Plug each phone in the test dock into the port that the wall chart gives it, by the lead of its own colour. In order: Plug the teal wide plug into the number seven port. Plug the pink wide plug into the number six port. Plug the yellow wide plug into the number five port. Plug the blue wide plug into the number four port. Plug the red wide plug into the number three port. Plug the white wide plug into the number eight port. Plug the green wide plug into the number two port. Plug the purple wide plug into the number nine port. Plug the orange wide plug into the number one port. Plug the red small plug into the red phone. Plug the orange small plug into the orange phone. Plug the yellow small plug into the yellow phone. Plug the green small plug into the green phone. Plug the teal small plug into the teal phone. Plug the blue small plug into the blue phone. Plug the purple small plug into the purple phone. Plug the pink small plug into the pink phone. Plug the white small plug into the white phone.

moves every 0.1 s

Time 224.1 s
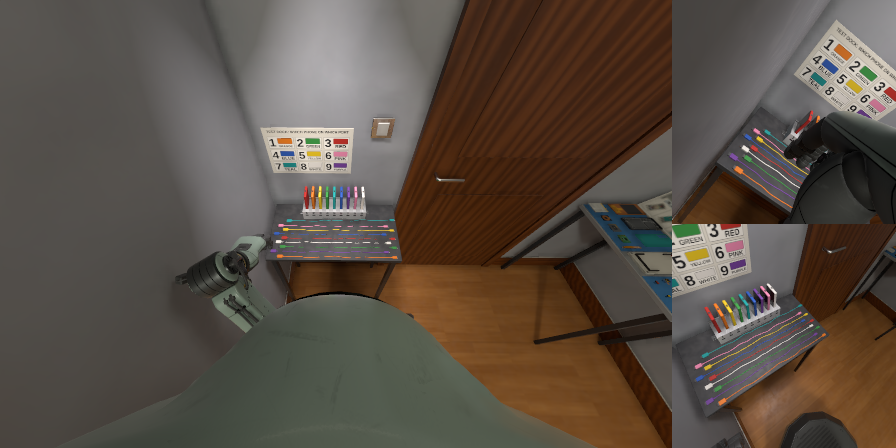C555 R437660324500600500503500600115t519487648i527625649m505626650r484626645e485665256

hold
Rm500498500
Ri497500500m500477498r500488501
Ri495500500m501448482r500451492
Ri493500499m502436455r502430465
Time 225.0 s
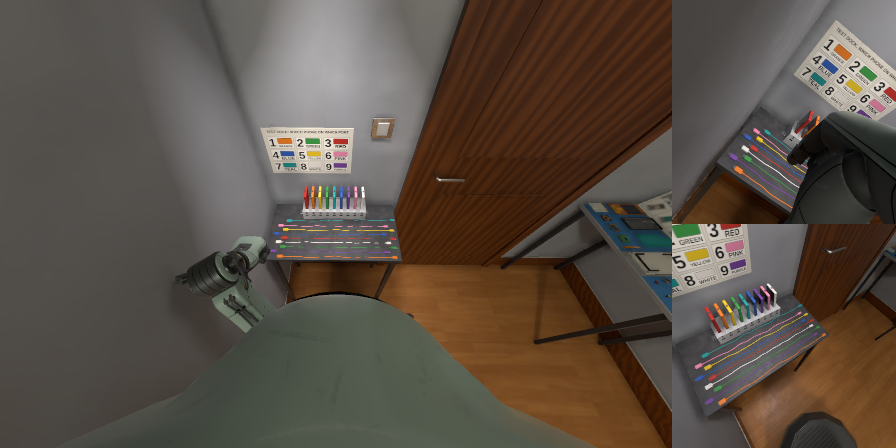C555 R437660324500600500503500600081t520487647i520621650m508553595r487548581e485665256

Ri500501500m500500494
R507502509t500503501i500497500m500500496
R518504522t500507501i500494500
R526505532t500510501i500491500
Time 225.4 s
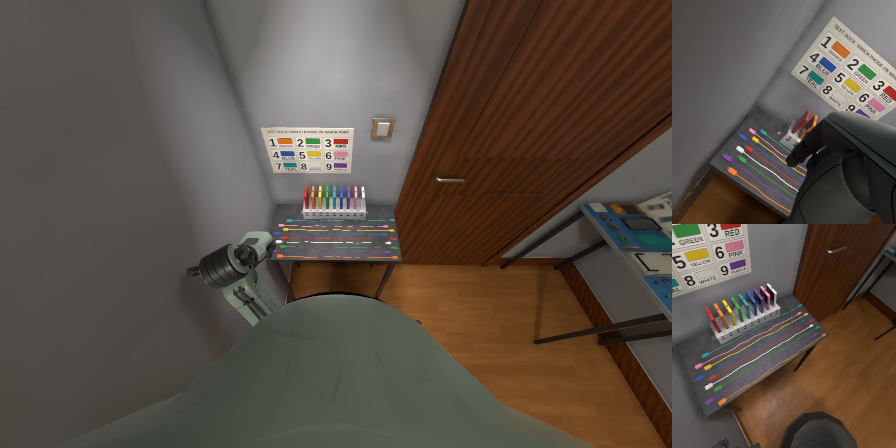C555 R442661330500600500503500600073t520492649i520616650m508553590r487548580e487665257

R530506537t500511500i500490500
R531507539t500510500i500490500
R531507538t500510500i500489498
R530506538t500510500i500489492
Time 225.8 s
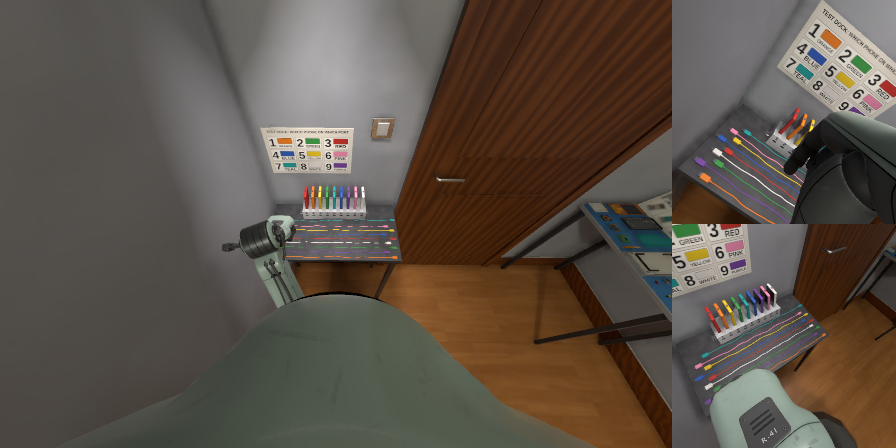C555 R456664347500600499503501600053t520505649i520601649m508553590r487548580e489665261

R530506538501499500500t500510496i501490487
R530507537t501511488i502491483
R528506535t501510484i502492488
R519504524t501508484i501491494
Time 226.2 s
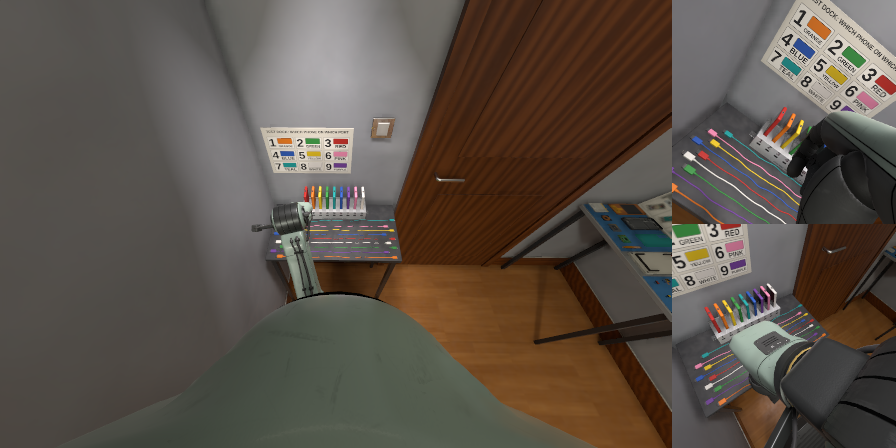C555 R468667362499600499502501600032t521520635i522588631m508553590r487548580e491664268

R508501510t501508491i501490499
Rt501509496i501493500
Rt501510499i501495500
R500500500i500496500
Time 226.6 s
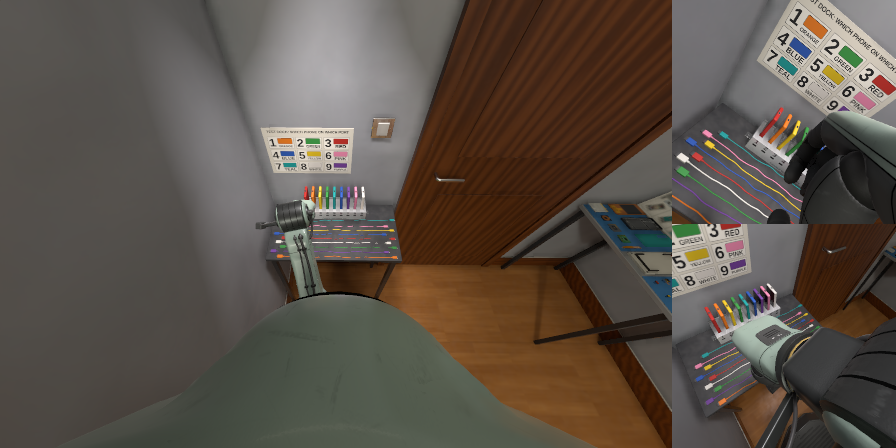C555 R469667364500600500502500600017t522530629i523579631m508553590r487548580e492664269

Rt500502500i500497500
Rt500501500
Rt500502500
Rt500504500 B502500500
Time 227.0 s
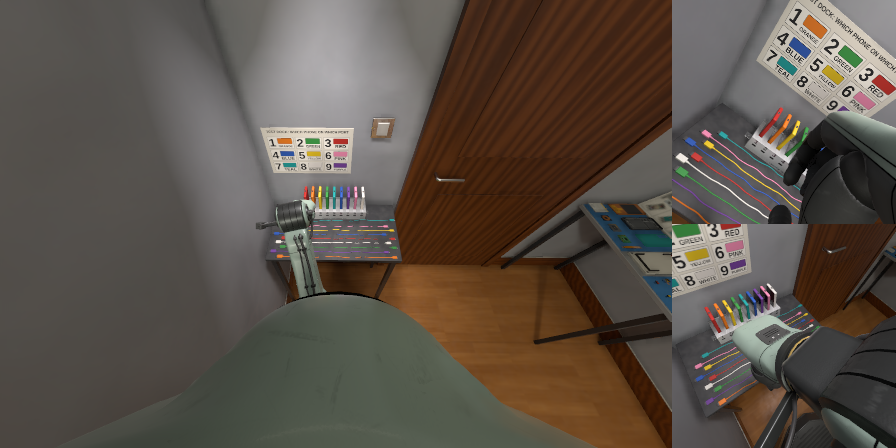C555 R469667364500600500502500600013t522533629i523577631m508553590r487548580e492664269

Rt500501499i500497499m500500499r500500499 B510500500
Ri500499500m500500499 B524500500
Rt500500499i500501500m501500500 B537500500
Rt500501500i500501500m500500501 B544500500
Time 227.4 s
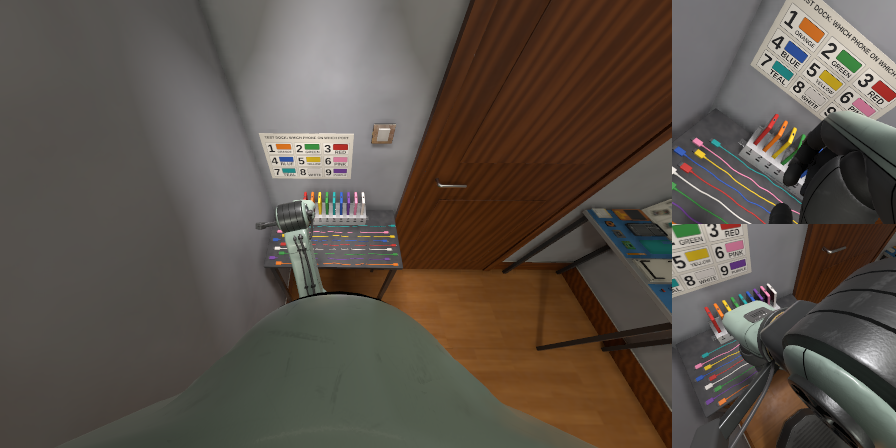C555 R469667364500600500502500600011t522534628i523577630m508552589r487548579e492664267

Rr500500501 B546500500
B543500501
B534500501
B520500500
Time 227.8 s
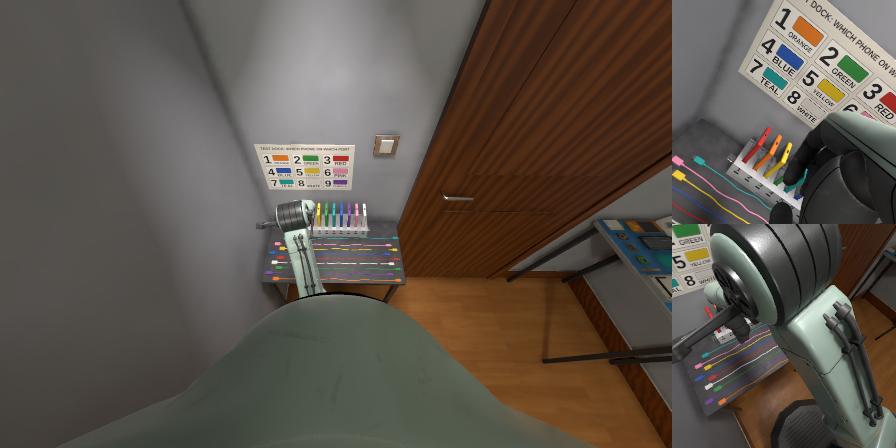C555 R469668363500600499502501600011t522535628i524577630m508552590r487548580e492663267

hold
hold
hold
hold
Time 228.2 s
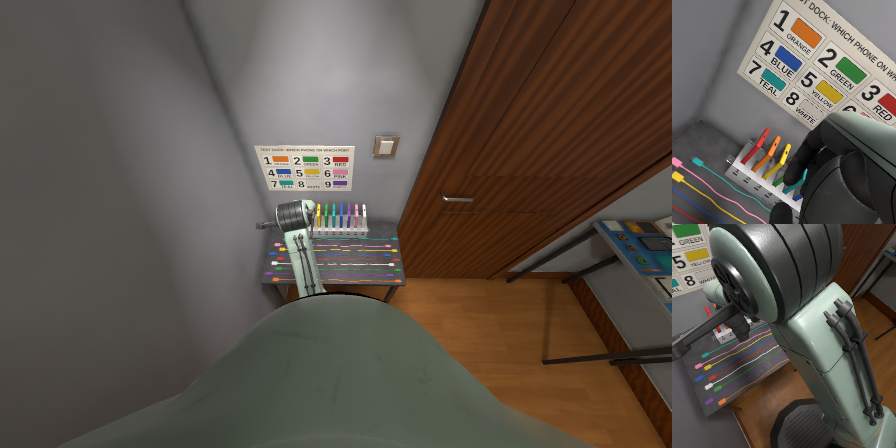C555 R469667364500600500502500600011t522535628i524577630m508552590r487548580e492664270

hold
hold
R500503500
R500508498e500509500
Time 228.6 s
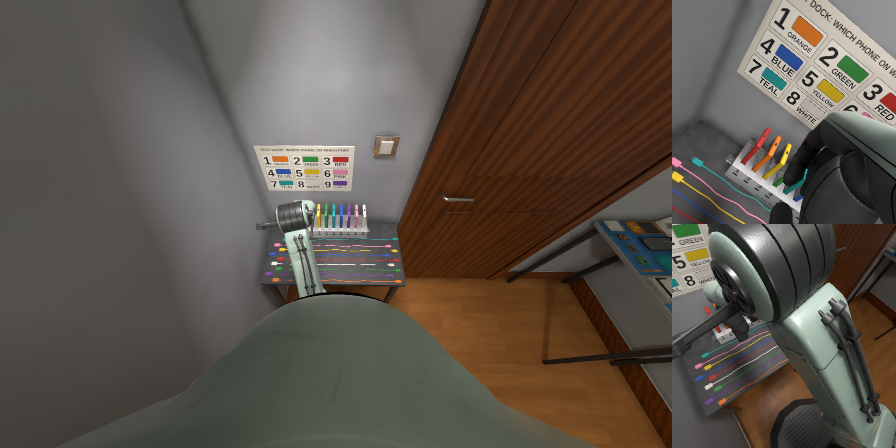C555 R469668364500600500502500600011t522535628i524577630m508552590r487548580e492663269

R500516499e500518501
R500522501e500522500
R500527501e501522497
R500526500e501522497
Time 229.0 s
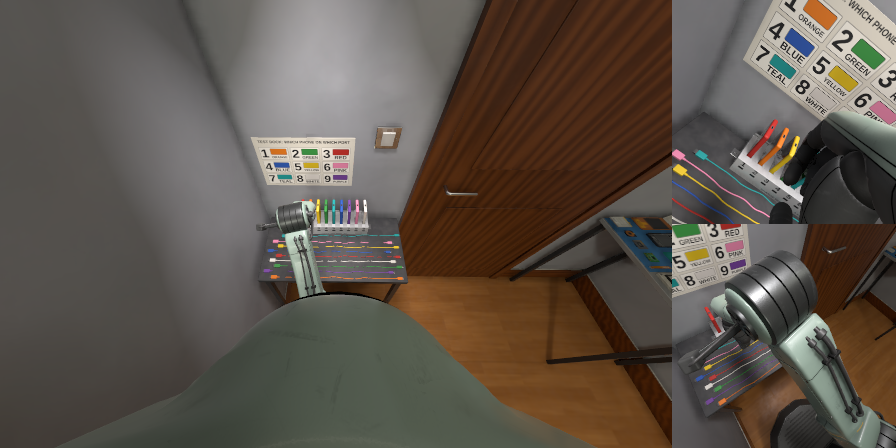C555 R469669363500600500502500600011t522535628i524577630m508552590r487548580e492663268

R500521499e500521500
R500519500e500520501
R500519500e500520501
R500520500e500520500
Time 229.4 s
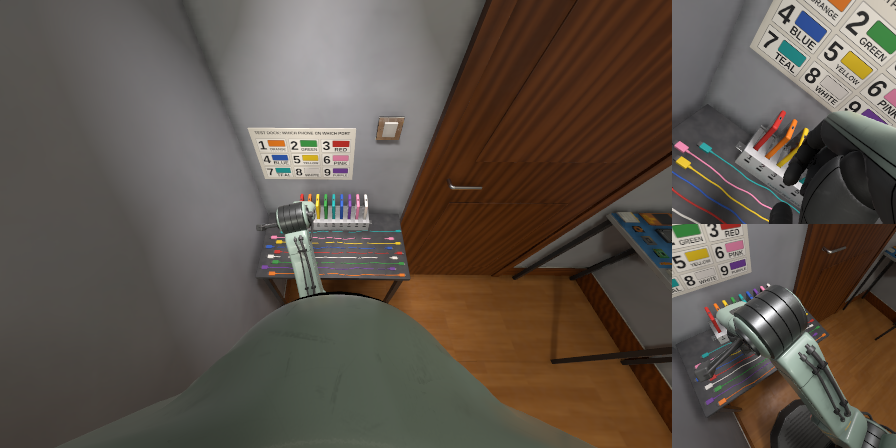C555 R469669363500600500502500600011t522535628i524577630m508552590r487548580e492663268

R500520500e500520500
R500519500e500520501
R500515500e499519503
R500509500e499514504
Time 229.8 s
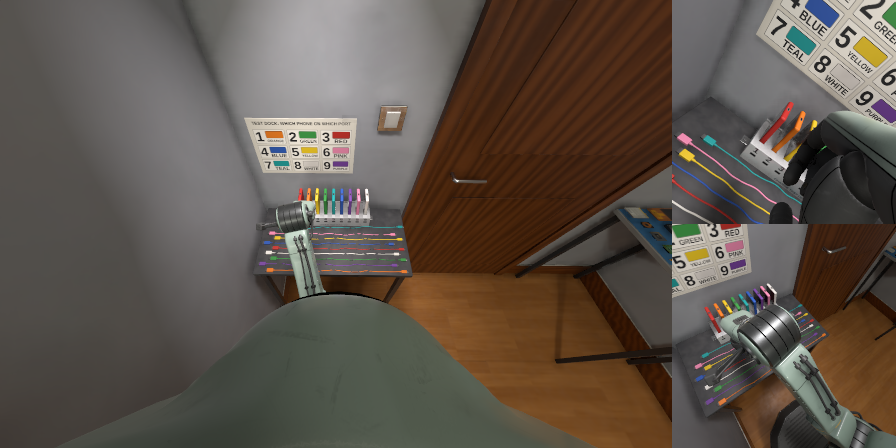C555 R469668364500600500502500600011t522535628i524577630m508552590r487548580e492663268

hold
hold
hold
hold
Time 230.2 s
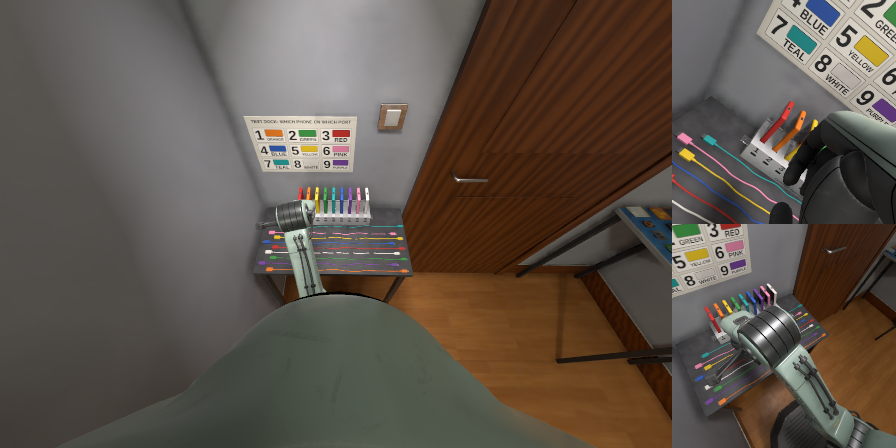C555 R469667364500600500502500600011t522535628i524577630m508552590r487548580e492664269

hold
R493513510499498502500
R486525520498496504500
R482532526497494506500
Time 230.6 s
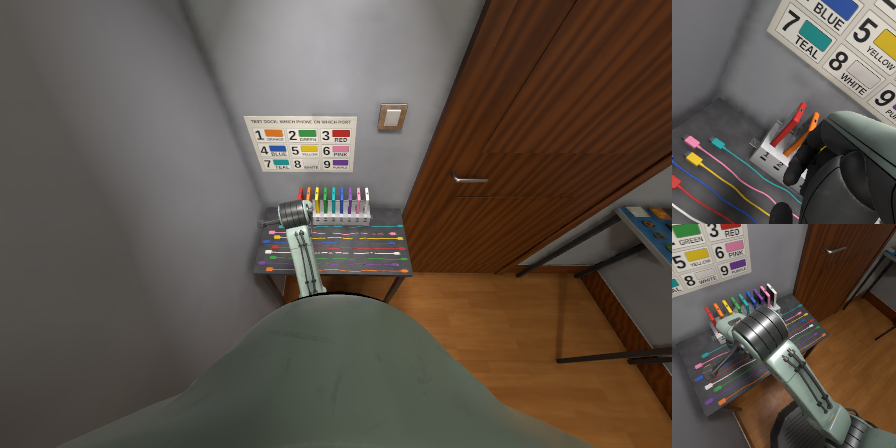C555 R465674369496600497498503600011t522535628i524577630m508552590r487548580e492663270

R479535529498494507500
R479536530498494507500
R479536529498494506500
R479535528499494506500
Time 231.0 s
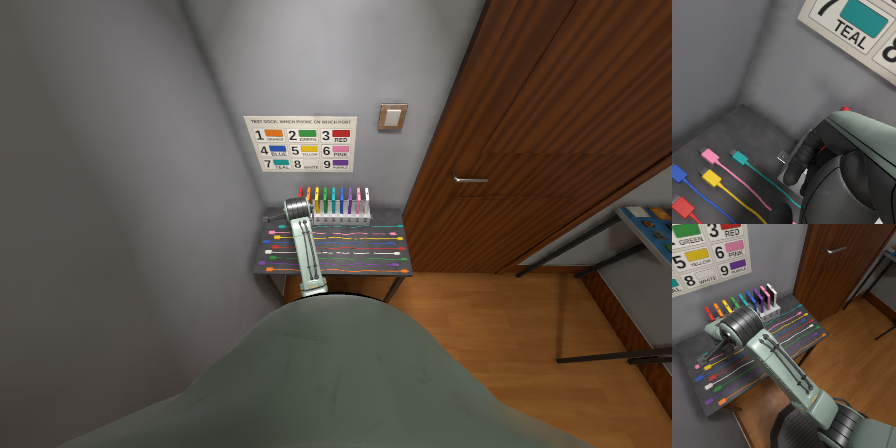C555 R455690382488599491488507599011t522535628i524577630m508552590r487548580e491661278

R479533527499495506500
R481529523500497504500
R482525519501498503500
R482522516
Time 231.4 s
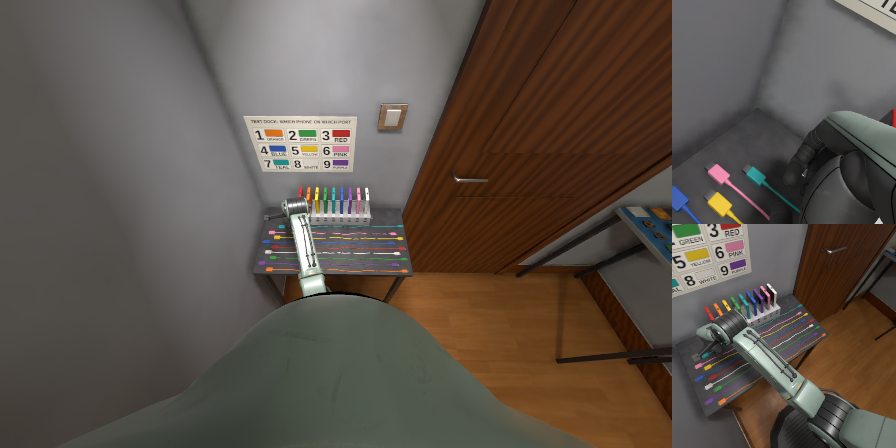C555 R447703391483598489482508598011t522535628i524577630m508552590r487548580e488658285

R484519514
R490511509
R497503503
hold
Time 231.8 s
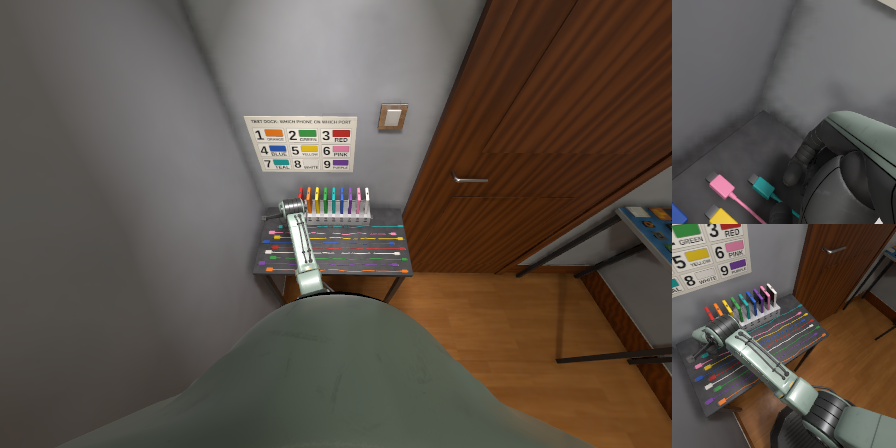C555 R443707394482598490482507598011t522535628i524577630m508552590r487548580e486656289

hold
R498508507t500501500i500499500
R495517514t500502500i500498500m500500499r500500499
R496518512t500501500i500499500m500500499
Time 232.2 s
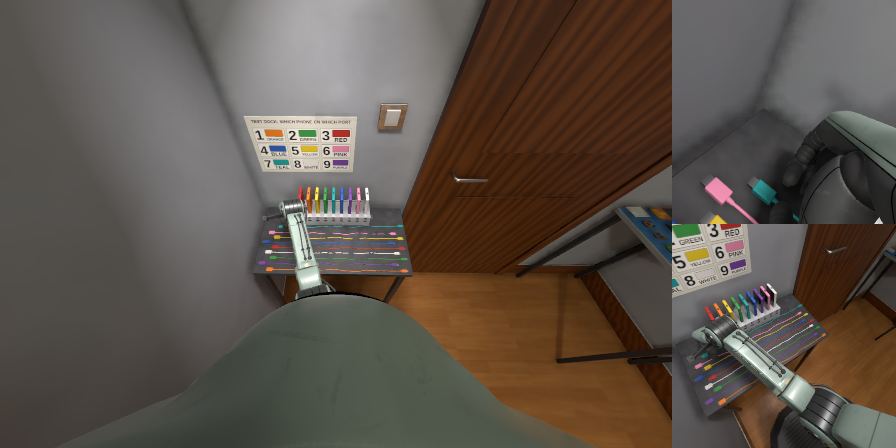C555 R442712398482598490482507598009t522536628i524576630m508552589r487548580e486654291

R498515507500499500500t500501500i500499500
R499514502i500501500m500500501
R500512500m500500501
R500508499
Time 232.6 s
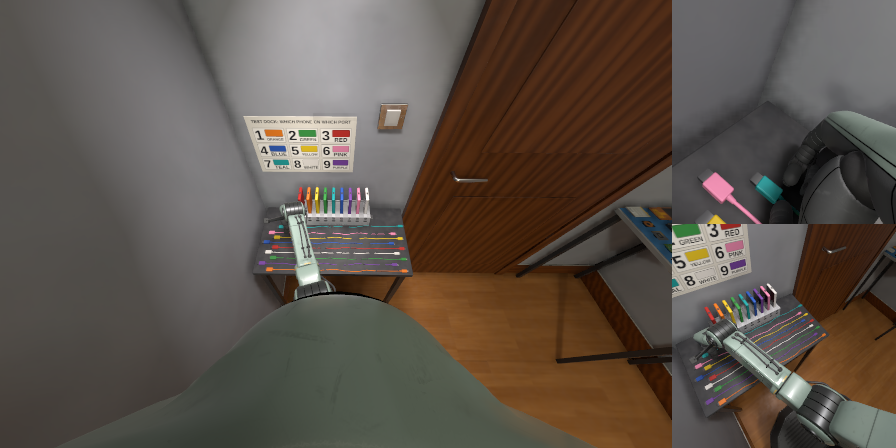C555 R442717399482598489481507598009t522537628i524577630m508552590r487548579e485653294

hold
hold
Rt500501500i500499500
Rt500504500i500496500
hold
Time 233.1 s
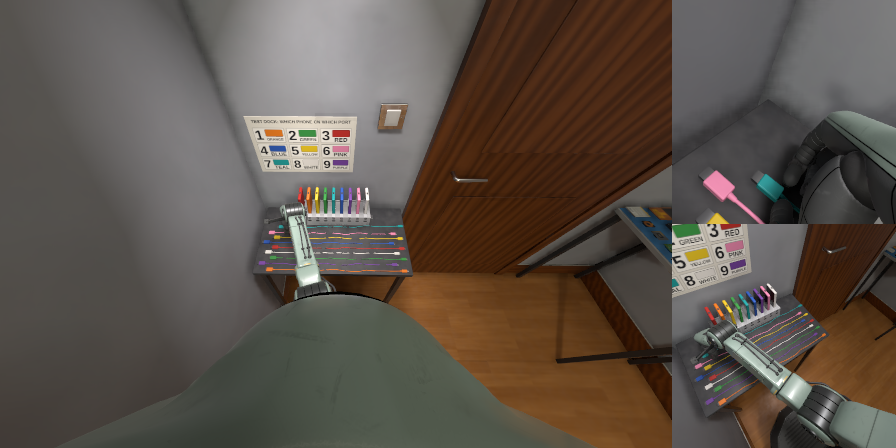C555 R442718399482598490482507598005t522539628i524574630m508552590r487548579e485653293

Ri501496500
Ri501496500
Rt500502500i501496500
Rt500502500i500496500
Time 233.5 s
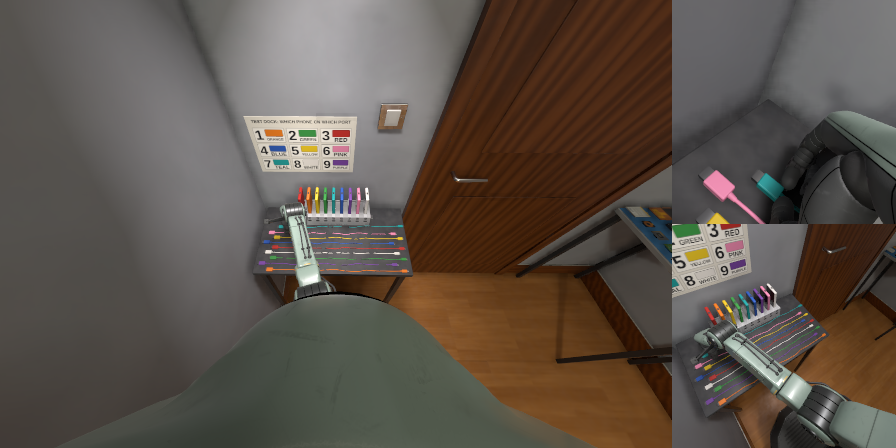C555 R442718399482598490482507598001t522541629i525570630m508552590r487548579e485653293

Rt500499500i499500500
Rt500501499i500499499m500500498r500500499
Rt500503498i500498498m500499496r500500496
Ri500496499
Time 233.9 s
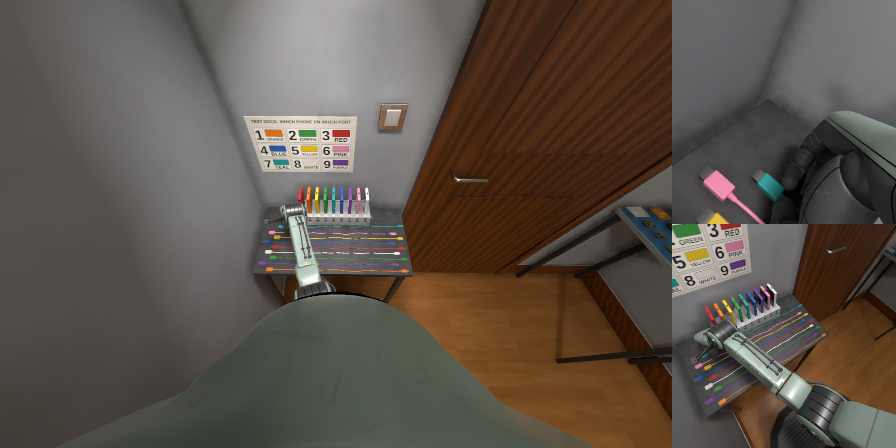C555 R442718399482598490482507598001t522541628i524570630m508552587r487548577e485653293

R500496500m500500496r500500496
R500492500m500500496r500500497
R500490500t501504499m500500496r500500497
R500490500m500500496r500501497
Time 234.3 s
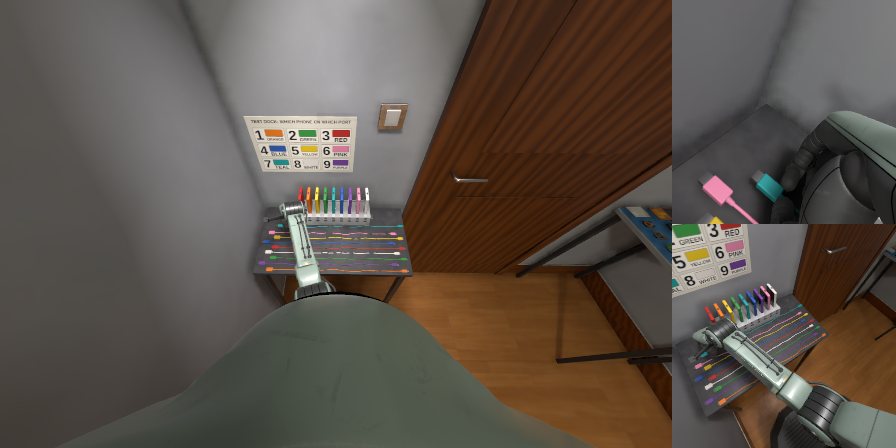C555 R442714399482598490482507598000t522541629i524569631m508552582r487548573e485653293

R500490501
R500491500t500504498m500501497r500501498
R500494500
Rm500501498r500501498
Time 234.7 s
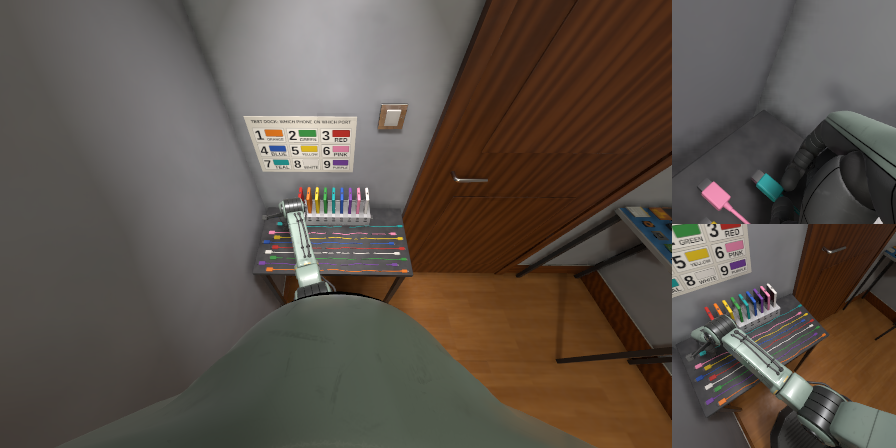C555 R442711399482598490482507598001t522541629i524569631m508553579r487549570e485653293

hold
hold
R505489489t501506497i501495497r500501500
R510477478t501507497i501494497m500501499r500501499
R514470470t501507496
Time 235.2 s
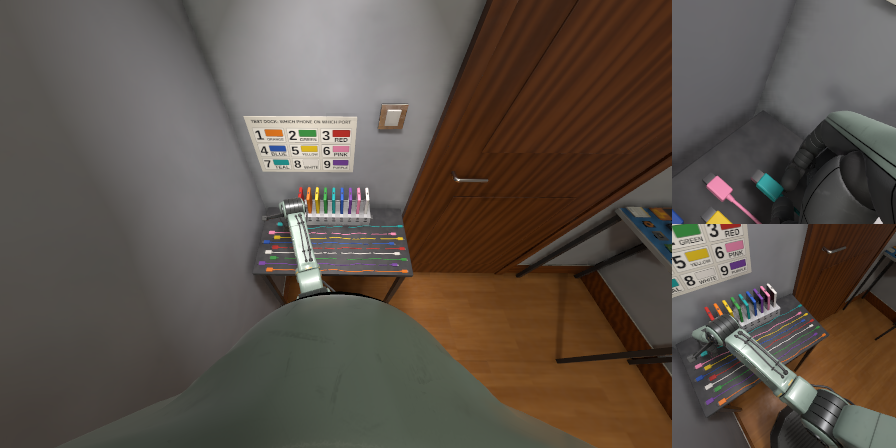C555 R444706394482598490482507598001t522541629i524569630m508553578r487551569e487656288

R517467467500502500500t501508496i501493497m500501498
R523469468499506500500r499501499
R529474472498510500500
R531483479498515500500
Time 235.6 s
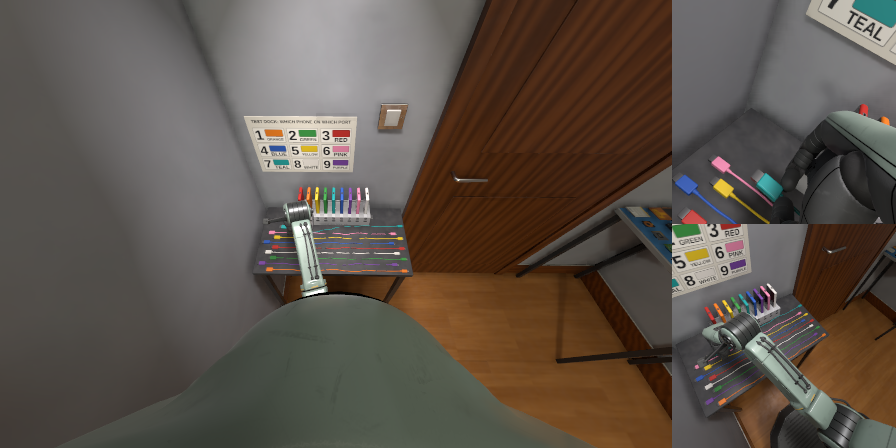C555 R453693381481598492490506599001t522541629i524569630m508554576r486552568e491661276

R530490486499517500500
R529496492499518500500
R528499496499518499500
R526501497499518499500
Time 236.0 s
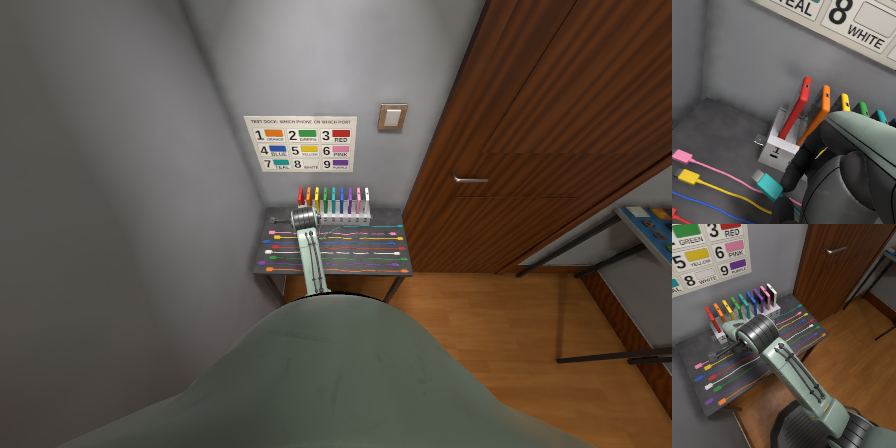C555 R466690377479598497517506598001t522541629i524569630m508554576r486552568e494664269

R526502497499518499500
R526502498500518500500
R526501498500518500500
R526501498500518499500
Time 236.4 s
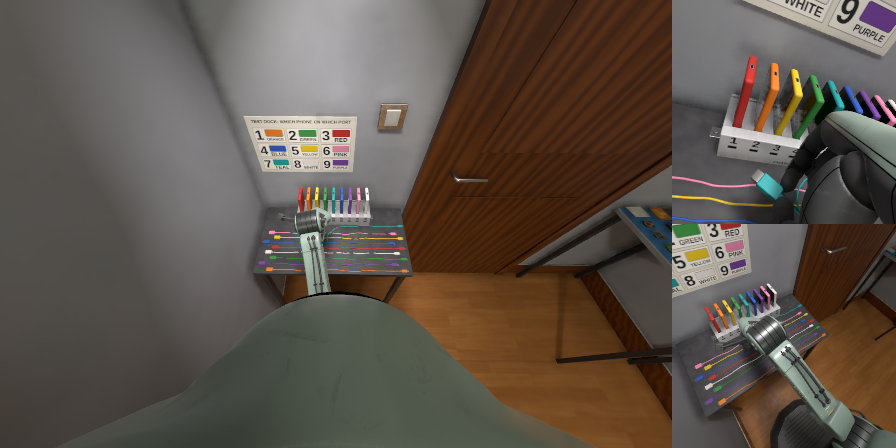C555 R477690376479598503544507590001t522541629i524568630m508554576r486552568e495664266

R525502498500518499500
R525502498499518499500
R525501498499518500500
R526501498500518500500
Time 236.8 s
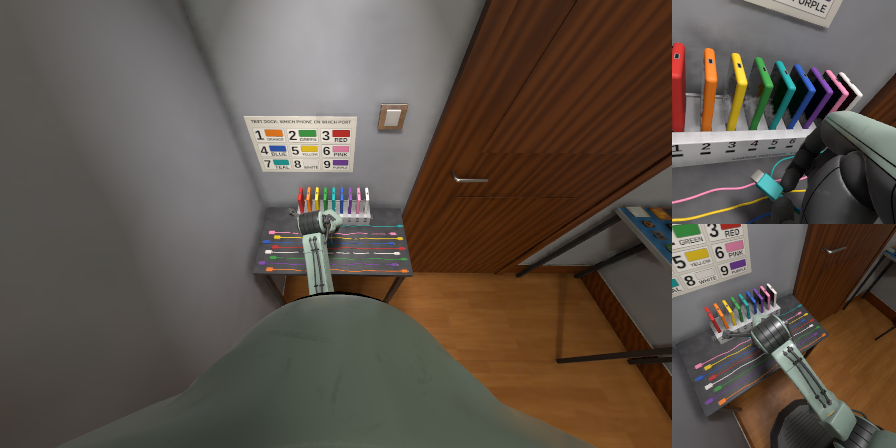C555 R489691375480598508567508574001t522541629i524568630m508554576r486552568e496664265

R526501498500518499500
R525502498500518499500
R524502498500518499500
R525505499500518499500
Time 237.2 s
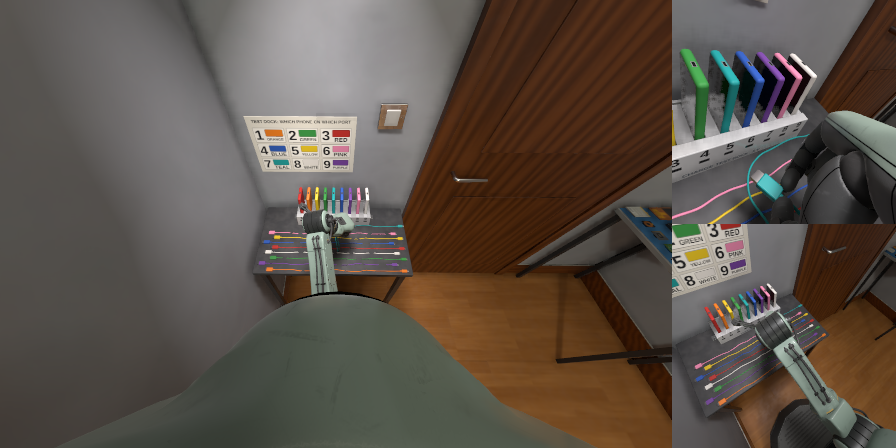C555 R500692374484598513585507553001t522541629i524569630m508554576r486552568e496664266

R525508500500518500500
R525516501499517500500
R524523503499515499500
R520526504500513499500
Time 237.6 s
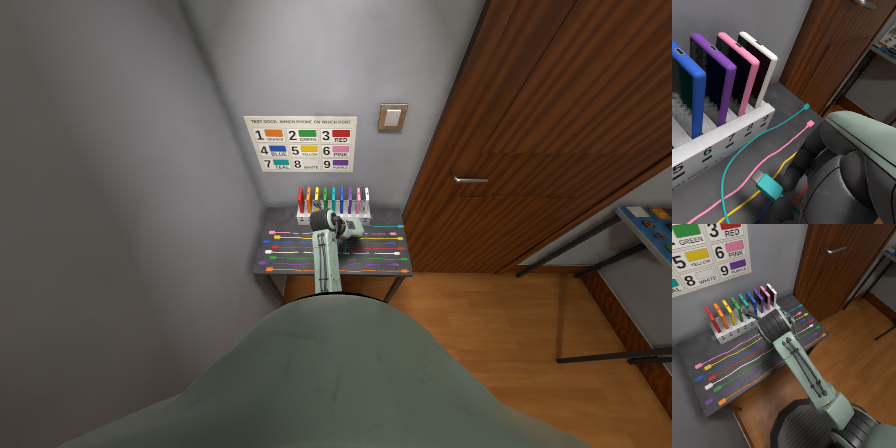C555 R511699374487598516595507529001t522541629i524569631m508554576r486552568e497664269

R515525504500510500500
R508516503500505500500
hold
hold
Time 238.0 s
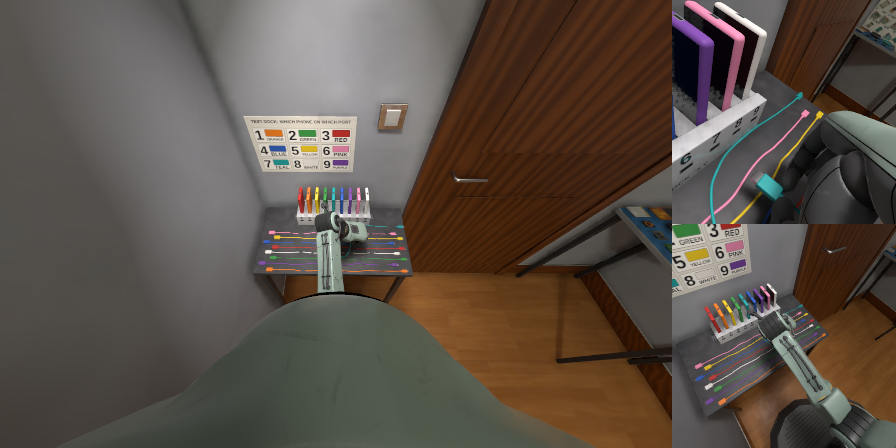C555 R516706376489598517598508520001t522541629i524569631m508554576r486552568e497663271

hold
hold
R500500500
hold
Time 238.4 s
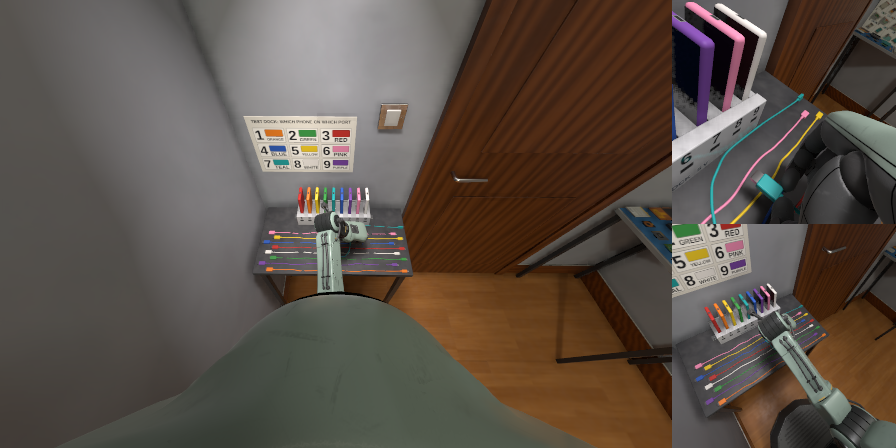C555 R516706376489598517598507520001t522541629i524569631m508554576r486552568e497663271

R500501501
R500504510
R500508520
R501508522
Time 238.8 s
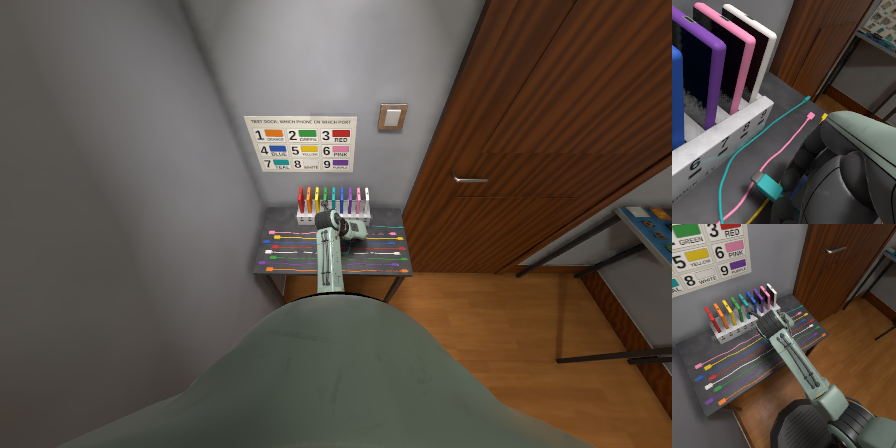C555 R516708380489598517598507520002t522541629i524569631m508554576r486552568e497662275

R501506518
R500503515
R500500513
R500500508
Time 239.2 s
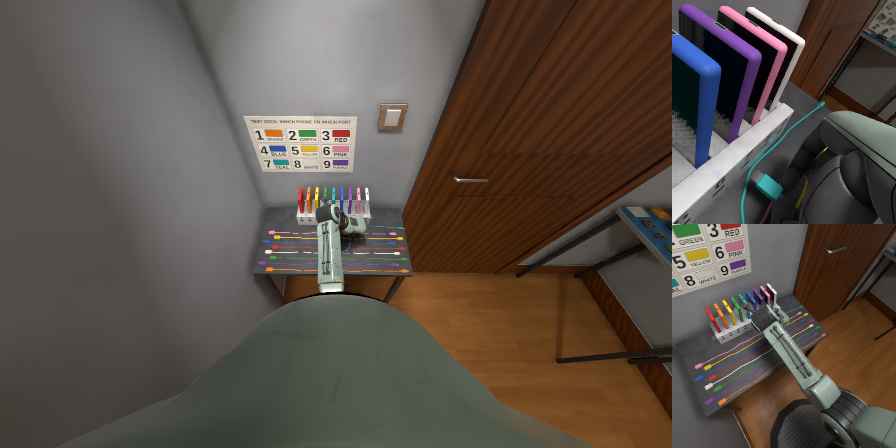C555 R516710387489598517598507520002t522541629i524569631m508554576r486552568e497660282

hold
R500500500501500500500
hold
hold
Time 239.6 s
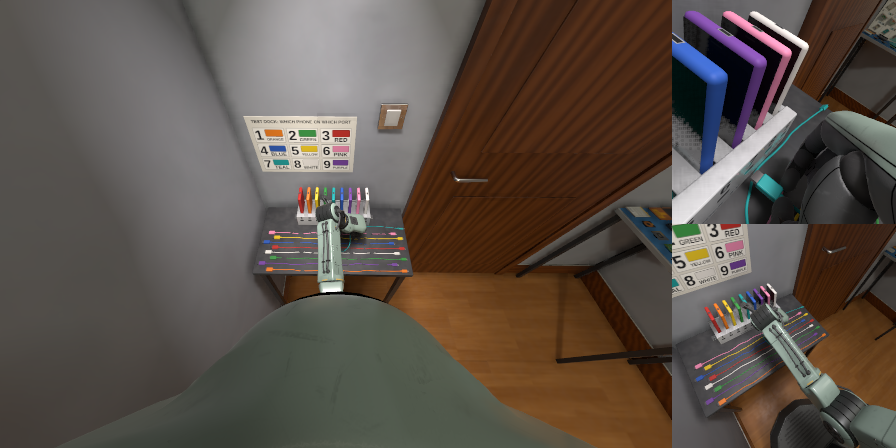C555 R516709388489598518598507520002t522541629i524569631m508554576r486552568e497660282

hold
R500501502500501500500
R500501505499502499500
R500500505
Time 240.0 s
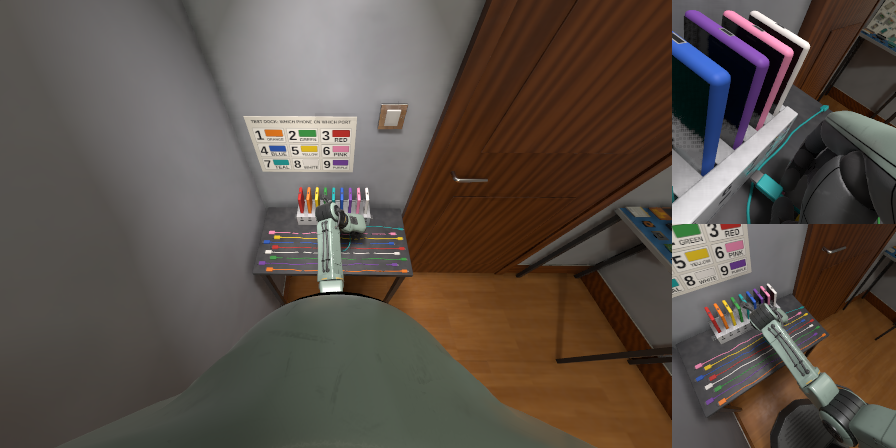C555 R516710389490598518598507519002t522541629i524569631m508554576r486552568e497659283

R500500504500501500500
R500500504
R500499504
hold
